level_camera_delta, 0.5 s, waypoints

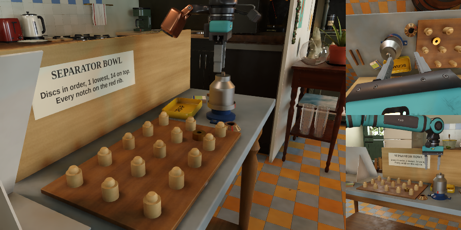R 130 134 758, 0 100 0, -29 0 -96, 56. Camera 306, 0 35 94, 100 1 0

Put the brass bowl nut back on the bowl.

R437596370500422500497
